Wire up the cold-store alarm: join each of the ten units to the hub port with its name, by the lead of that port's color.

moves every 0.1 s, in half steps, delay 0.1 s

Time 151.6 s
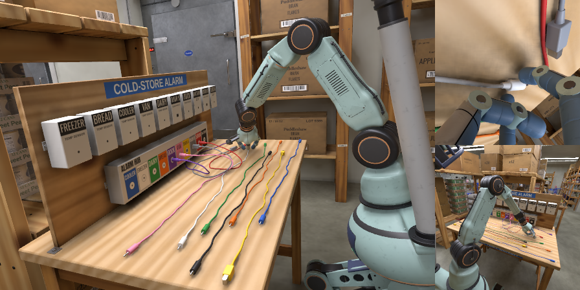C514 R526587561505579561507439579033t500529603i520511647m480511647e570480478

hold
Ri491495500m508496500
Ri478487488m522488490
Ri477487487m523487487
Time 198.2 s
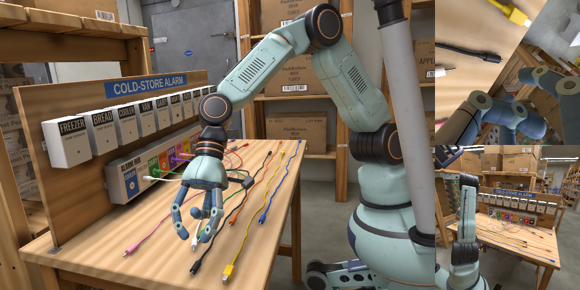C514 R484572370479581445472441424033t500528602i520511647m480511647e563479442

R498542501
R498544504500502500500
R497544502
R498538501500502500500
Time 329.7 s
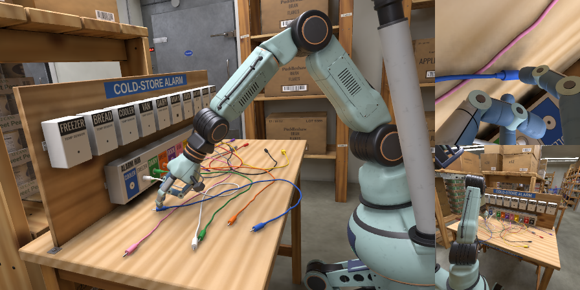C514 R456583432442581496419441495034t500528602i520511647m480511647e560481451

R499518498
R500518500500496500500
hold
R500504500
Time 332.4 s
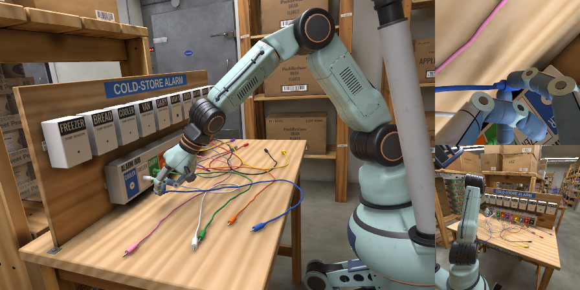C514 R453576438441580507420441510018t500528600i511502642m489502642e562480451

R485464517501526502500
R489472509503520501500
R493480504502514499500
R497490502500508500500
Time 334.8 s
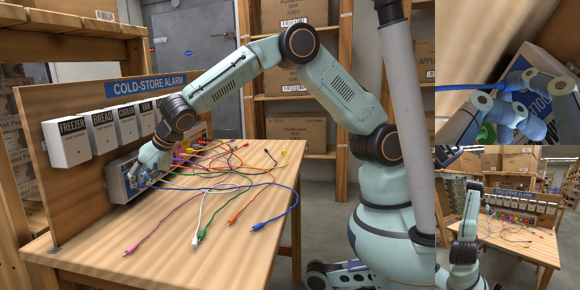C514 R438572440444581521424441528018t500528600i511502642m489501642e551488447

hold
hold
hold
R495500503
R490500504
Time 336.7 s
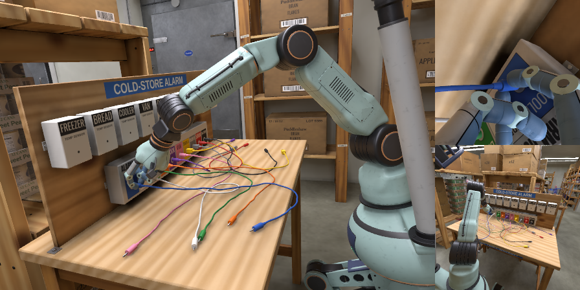C514 R436572440444580521424441528023t500528600i515501640m485502640e549489447

Rt500500502i509508503m491508503
Ri504507505m496507505
Ri499505504m502505504
Rt500500498i497503503m503502503
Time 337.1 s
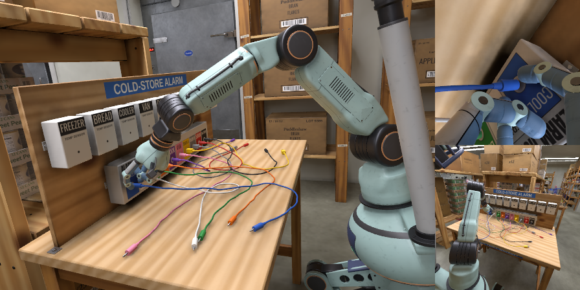C514 R436572440444580521424441528036t500528603i523509643m477509643e549489447

Ri498502503m502501503
Ri499501502
hold
hold
R519504493499500498500t500499500m501500500
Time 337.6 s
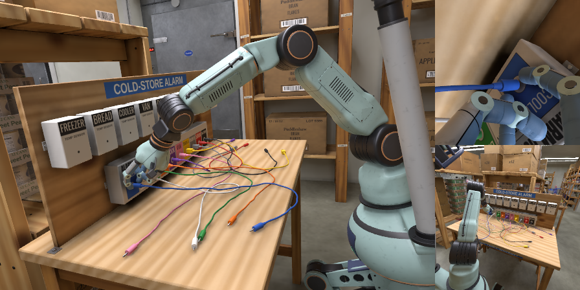C514 R436572440444580521424441528034t500528600i520511646m479511647e549489447

R536506486
R530502491t500499499
hold
Rt500500501
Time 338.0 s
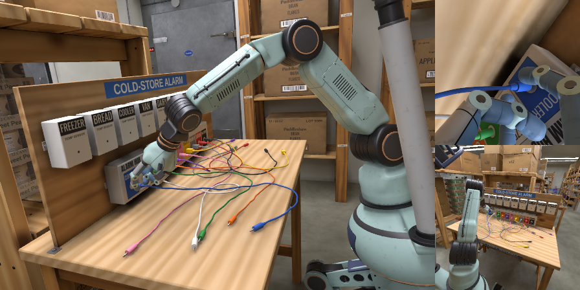C514 R442573439445581520424441528033t500527600i520511646m480511647e552487447

Rt500501502
Rt500501503i497499501m503499501
Ri494497498m506497498
hold
Ri494497497m506497497
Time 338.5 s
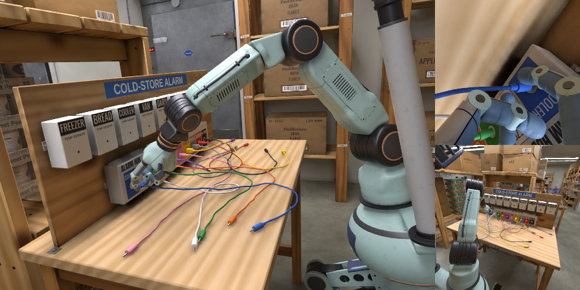C514 R441573439445581520424441528030t500528602i518510647m482510647e552486447

Rt500500499i494497497m506497497
Ri495497497m506497497
Ri495497497m505497497
Rt500500501i495497497m505497497
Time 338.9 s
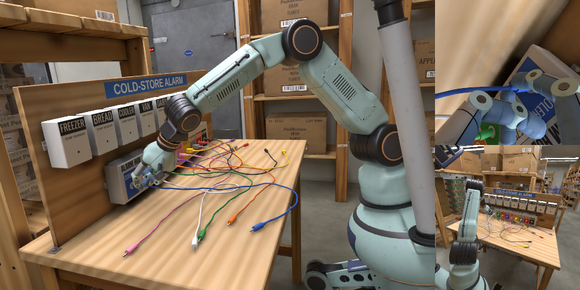C514 R441573439445581520424441528020t500528602i511507643m489506643e552486447

Ri495497497m505497497
Rt500499500i495497497m505497497
Rt500499500
hold
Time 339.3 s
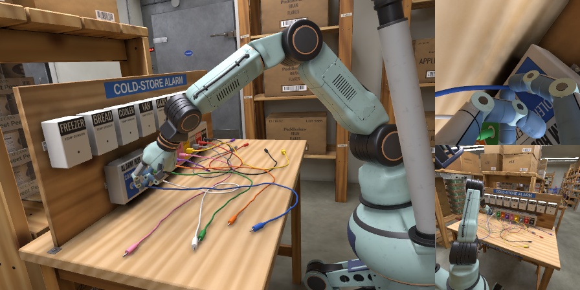C514 R441573439445581520424441528016t500528603i509505641m491505642e552486447

Rt500499499
Rt500500499i496499498
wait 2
R501500497
hold
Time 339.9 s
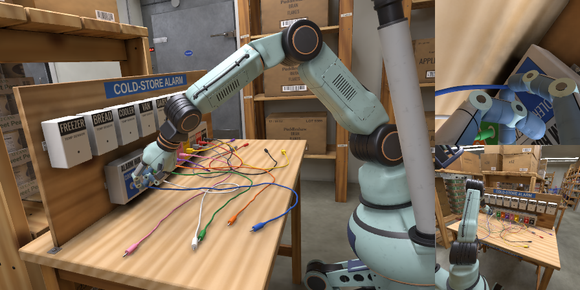C514 R441573439445581520424441528015t500527601i509504641m491504642e552487447

hold
hold
R490498504t500499499
R481498507
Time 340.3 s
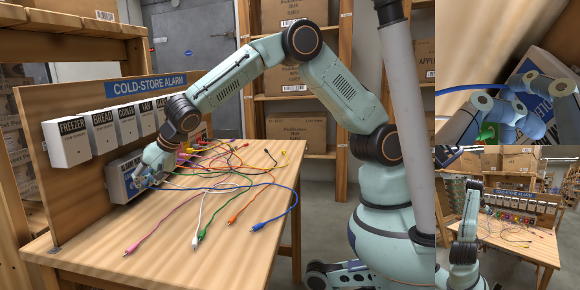C514 R441573438445581520424441528015t500528601i509504641m491504642e552487447

R473498510t500500498i496501499m504501499
R467498511t500500498i497503500m503504500
R464494513500500500500i500505502m501507502
R462496515t500501500i497506501m503506501
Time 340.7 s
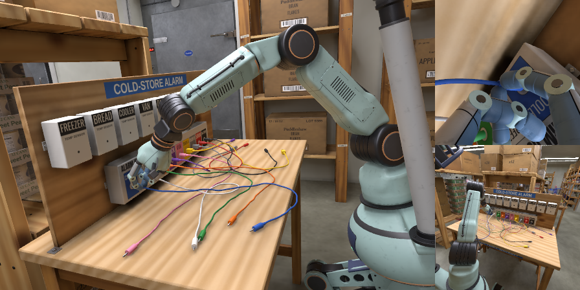C514 R437572439446581520424442528016t500527599i509495638m491494638e550489446

R470500512
R479504508
R495506503t500499499
R510506496
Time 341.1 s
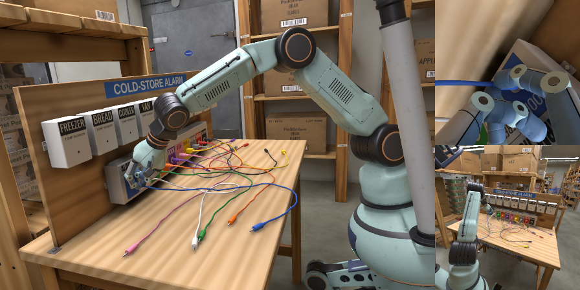C514 R435572440446582520423442528023t500528600i509489635m490488635e548491447

R517506494i498506502m502506502
R522506493t500500499i497502500m503501500
R516504495
hold
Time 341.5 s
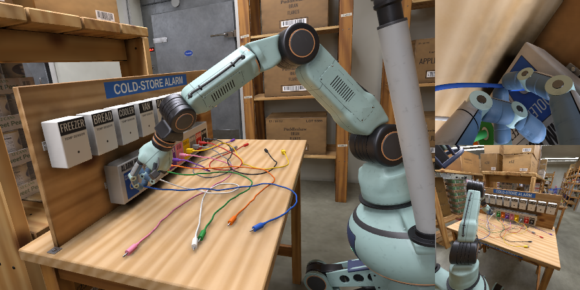C514 R439573439445581520424442528015t500527598i509497639m491496639e550488447

Rt500500501i497499499m503498499
Ri498502500m503499499
Rt500501502i506503502m496502500
Ri504502500
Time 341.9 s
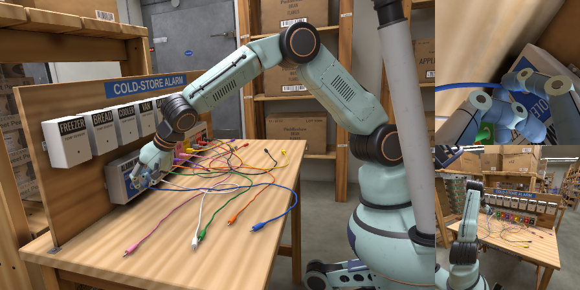C514 R439573439445581520424442528014t500527599i508497639m491497640e551488447

Rt500500499i504501500
Rt500499499i504505502m496506502
Ri505508504m495509504
Rt500499499i505509504m496510504
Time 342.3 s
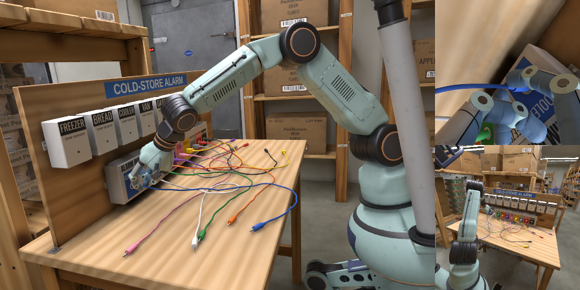C514 R439573439445581520424442528020t500527598i513501641m487500640e551488447

Ri504507503m496508503
Ri503505503m497505503
Rt500501501
Ri502502502m498502502
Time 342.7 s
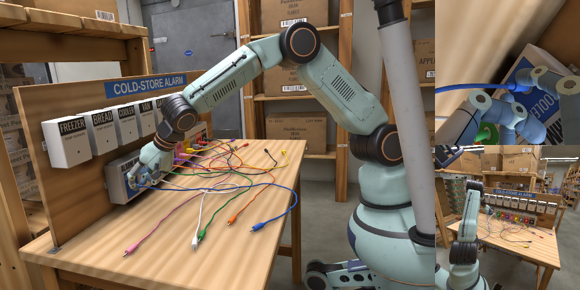C514 R439573439445581520424442528029t500527597i518509645m482509645e551488447

Rt500501502
Rt500501502i501501501m499501501
Rt500501503
R502496499
R508480497t500500502
R516464495500498500500
R518462491500488500500
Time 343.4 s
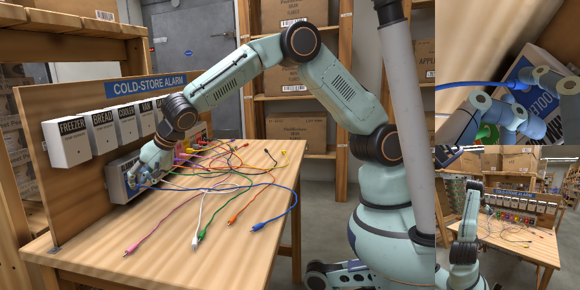C514 R440571439445581520424442528033t500529602i520511647m480511646e552487447

R515468486500478500500
R510478482500472500500
R507488477500468500500
R504494469500464500500
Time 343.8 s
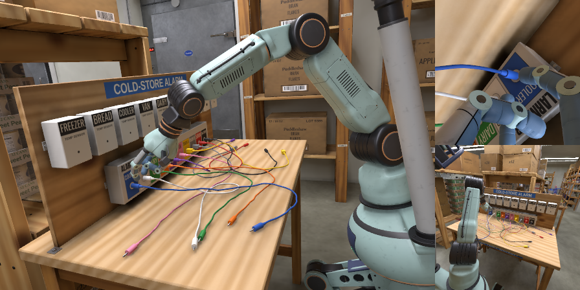C514 R443564436443581513421441517033t500528602i520511647m480511646e558483448

R504496462500464500500
R503498456499464498500
R502498451499464498500
R503502448498464501500
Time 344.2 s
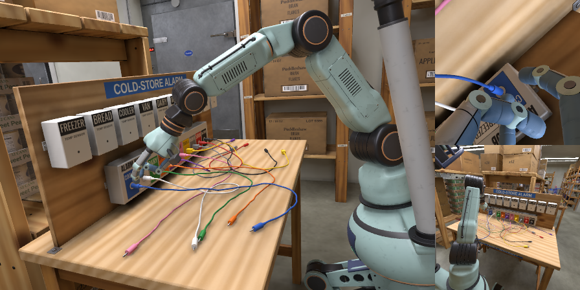C514 R444563427442581497419442495033t500528603i520511647m480511646e559481449

R504504443498464501500
R503504441500464500500
R501506442500464500500
R501508442500464500500
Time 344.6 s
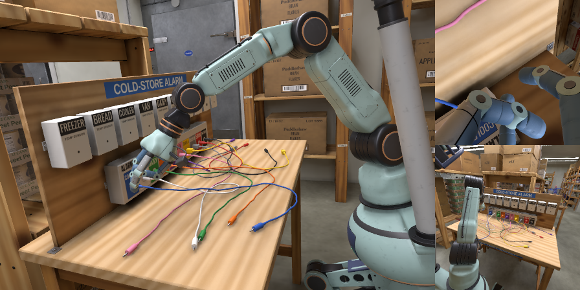C514 R445563415445581482423442474033t500528602i520511647m480511646e558482448

R500510443499464498500
R501512445499464498500
R500512448498464501500
R501514452498462501500
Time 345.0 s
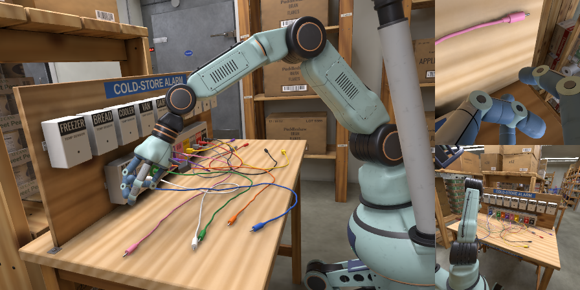C514 R445565402452582468432442455033t500528603i520511647m480511646e554485446

R499514458500462500500
R498516463500464500500
R500516469500466500500
R499514479500468500500
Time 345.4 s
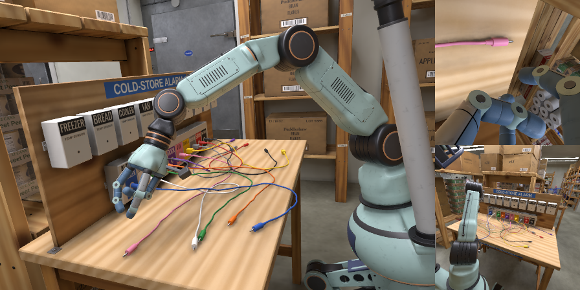C514 R445568392462581456447442438033t500528602i520511647m480511646e548490443

R498514489500472500500
R500512496500480500500
R499508498498486501500
R500504500498492501500
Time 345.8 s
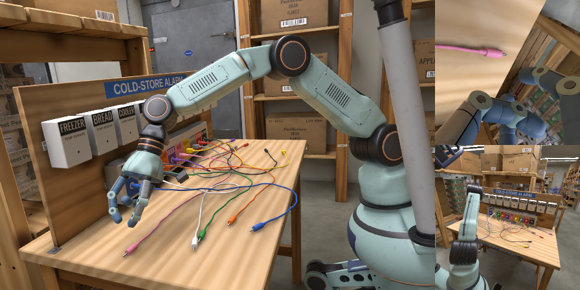C514 R446571388472582449461442428033t500528603i520511647m480511646e543495443

hold
R500498500
hold
R500502500
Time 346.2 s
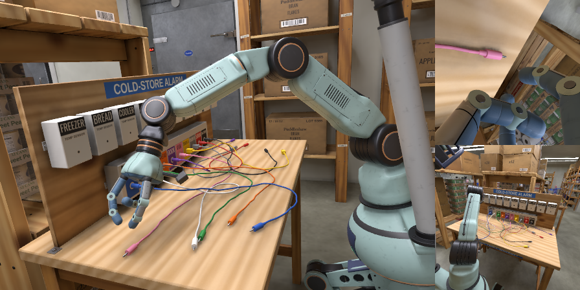C514 R446572388474581448464441427033t500528603i520511647m480511646e542496443

R500516500500498500500
R501530502502496499500
R504540502499494498500
R506544501499494498500
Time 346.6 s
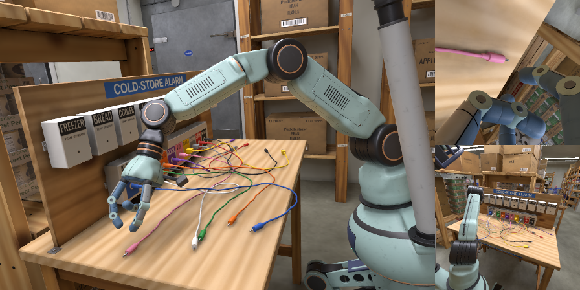C514 R446575389475581448465442427033t500528602i520511647m480511646e541497443

R503544501500496500500
R500538500
R500530500
R501518502
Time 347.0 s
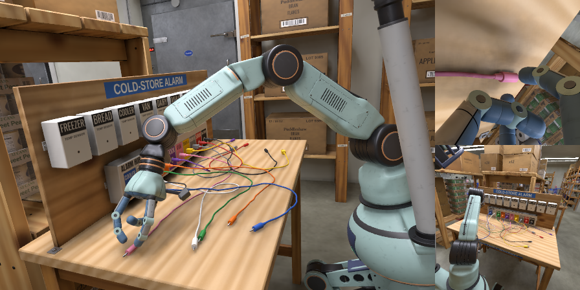C514 R446584389477581446467442426033t500528603i520511647m480511646e539501442

R501508502
R500502500
hold
hold
Ri492496500m508496501
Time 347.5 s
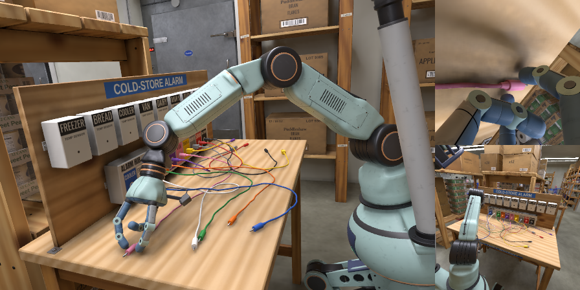C514 R446587389477581446467442426033t500528602i520511647m480511646e538501442

Ri484491493m516491492
Ri484491491m516491491
Ri484491490m516491490
Ri484493489m516493489
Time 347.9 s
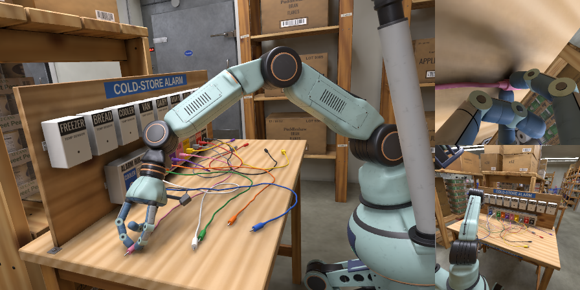C514 R446587389477581446467442426019t500528602i511504643m489504643e538501442

Ri482496489m517496489
hold
Rt500500499i482498490
Rt500500498
Rm517497490
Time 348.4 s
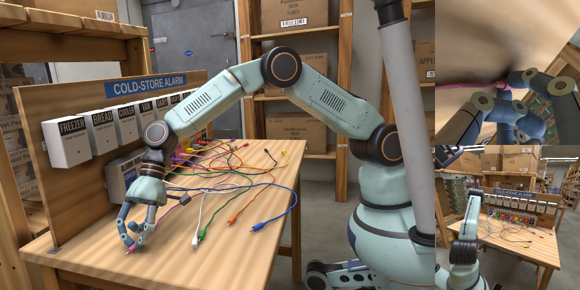C514 R446586389477581446467441426018t500528602i511502642m489502642e538501442

hold
hold
R498484504500506500500
R495468510500512500500
R496452519500522500500
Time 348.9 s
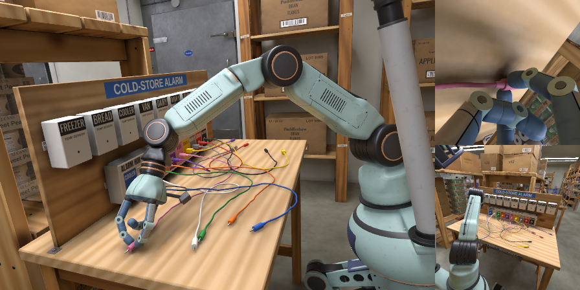C514 R446584389475581447465441427018t500528601i511502642m489502642e539501443

R499444529500530500500
R505434542500534500500
R511432555501536502500
R514432564503536501500
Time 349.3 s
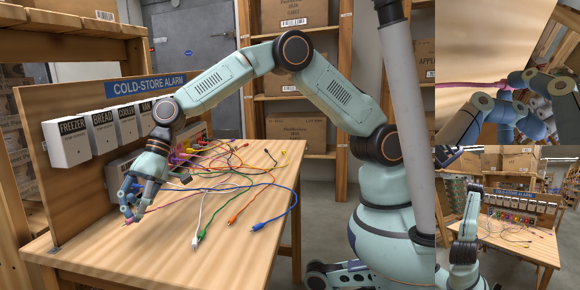C514 R446572397464581454450441437018t500528601i511502642m489502642e546492445

R519432571502534499500
R520436577500534500500
R522438580500534500500
R524442579500532500500
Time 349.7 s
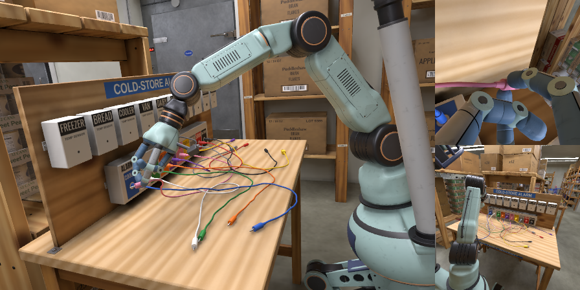C514 R450557413452581465435441452018t500528601i511502642m489502642e559481451

R524444579502532499500
R525444584502532499500
R525448584500532500500
R524450587500534500500
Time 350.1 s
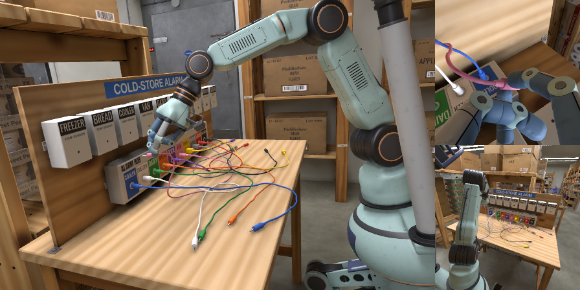C514 R455545432445581477426441469018t500528601i511502642m489502642e572474455

R523452585502534499500
R523454585502536499500t500500499
R521460582502536499500
R515466576500536500500
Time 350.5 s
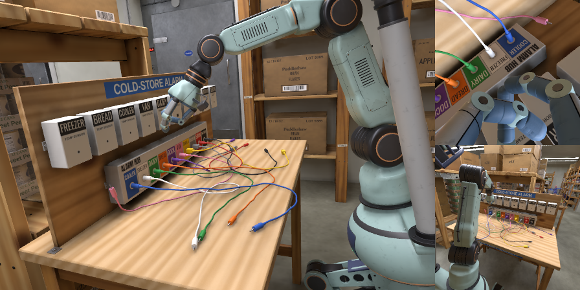C514 R460534451441581492420441490010t500528600i505502640m495501639e582471457

R510470569500536500500t500500501
R508476561502536499500
R501482551502536499500t500500502
R496490538501534502500t500500502
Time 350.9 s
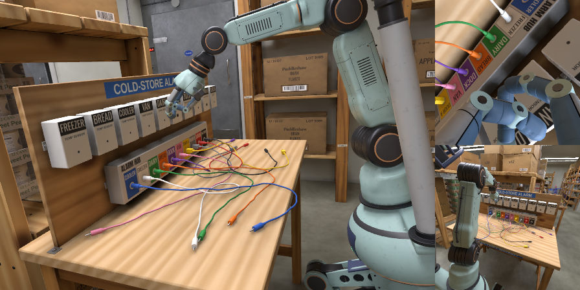C514 R463528466442581508420441511010t500528601i505502640m495501639e585469458

R492498524501528502500
R491502513502522499500
R492502505500516500500t500500498
hold
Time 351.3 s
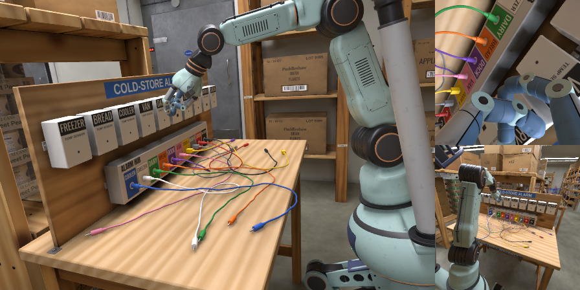C514 R461528471444581519424441527010t500528602i505502640m495501639e583470458

hold
hold
R500502500
Rt500500501i505504505m496505505
Ri514509507m486511508
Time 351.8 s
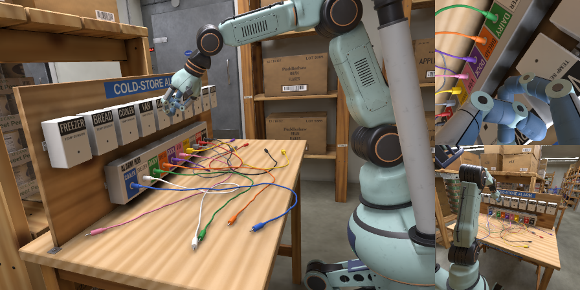C514 R461528471444580520425441528010t500528600i505502640m495501639e582470458

Rt500500502
Rm489507504
Ri505503501
Rt500500498
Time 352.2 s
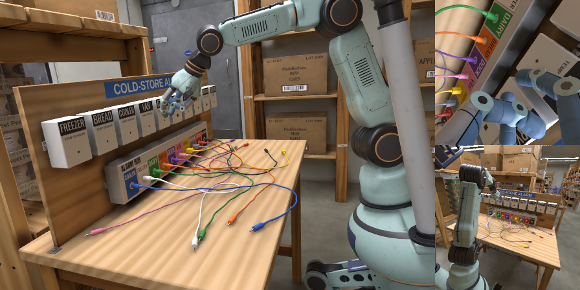C514 R461528471444580520425441528030t500528602i518510646m482510646e582470458

hold
hold
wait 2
R497498481t500500502
R495500458502498499500
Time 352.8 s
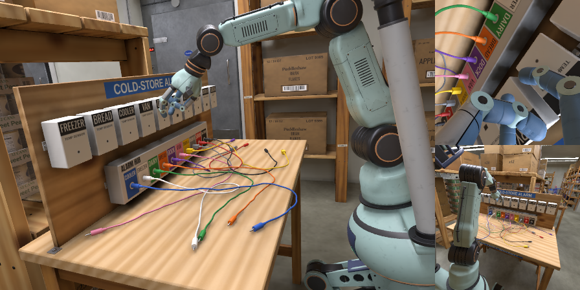C514 R461528471444580520425441528033t500528600i520511646m480511647e582470458

R488510439502488499500
R481522425499476498500
R475532419499474498500
R471536417500476500500
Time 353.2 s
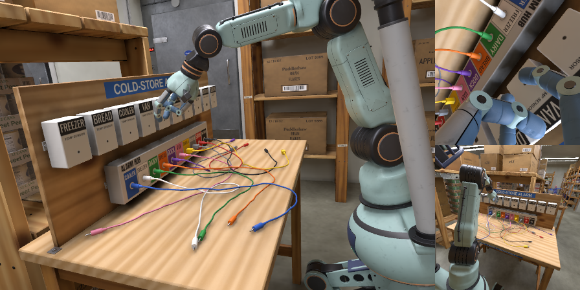C514 R458530459443581516422441521033t500528602i520511646m480511647e580471456

R469542413498476501500
R466542413498476501500
R464544416500478500500
R463546419500480500500
